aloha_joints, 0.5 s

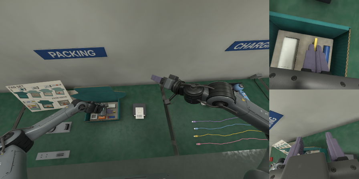R joints 50 68 -51 135 -40 -29 141, 502 -153 451, 71 50 -50, 12 -78 -61, 54. L joints 44 53 -80 92 -45 2 -154, 405 194 88, 0 -54 -84, -100 0 0, 4. Torso joints 667. Base. Camera 222 -4 899, 44 -3 -90, -6 -100 0
[0.773, 0.921, -1.405, 1.601, -0.793, 0.040, -2.679, 0.05, 0.866, 1.180, -0.890, 2.354, -0.697, -0.506, 2.453, 0.58, 0.667, 0.000, 0.000, 0.000]

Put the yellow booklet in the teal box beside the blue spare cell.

[0.728, 0.913, -1.403, 1.505, -0.727, 0.175, -2.761, 0.06, 0.866, 1.181, -0.890, 2.354, -0.696, -0.505, 2.453, 0.58, 0.667, 0.000, 0.000, 0.000]
